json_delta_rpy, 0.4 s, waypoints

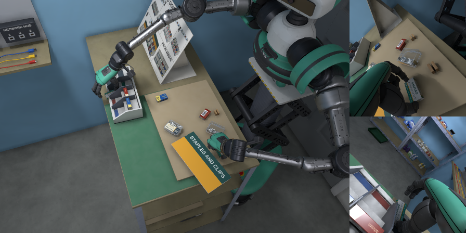R 738 -200 920, 3 -7 -100, 98 18 2, 59, tips 14 10 125, 24 84 126, 6 83 126, -10 40 66, -21 39 59. L 372 221 887, 0 -1 -100, -4 100 -1, 31, tips 16 -15 124, 15 -77 125, 7 -45 63, -11 -43 56, -22 -42 51. Base. Camera 756 674 1926, -21 -53 -82, -94 34 3

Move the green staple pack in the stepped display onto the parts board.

{"right": {"position": {"x": -0.4, "y": 0.1, "z": -5.9}, "thumb": {"thumb_x": 1.0, "thumb_y": 0.0, "thumb_z": 0.0}, "index": {"index_x": 0.0, "index_y": 0.2, "index_z": 0.0}, "middle": {"middle_x": 0.0, "middle_y": 0.1, "middle_z": 0.0}, "ring": {"ring_x": -0.1, "ring_y": 0.0, "ring_z": -0.4}, "little": {"little_x": -0.4, "little_y": 0.0, "little_z": -0.6}}, "left": {"position": {"x": -0.1, "y": 0.0, "z": -0.1}, "grip": 0.17, "thumb": {"thumb_x": 1.2, "thumb_y": -14.0, "thumb_z": -2.0}, "index": {"index_x": 1.2, "index_y": 14.0, "index_z": -2.1}, "middle": {"middle_x": 0.0, "middle_y": -0.1, "middle_z": 0.0}, "ring": {"ring_x": -0.2, "ring_y": -0.2, "ring_z": 0.0}, "little": {"little_x": 0.4, "little_y": 0.0, "little_z": -0.2}}, "base": {"forward": 0.0, "left": -0.1, "turn_left": 0.0}}
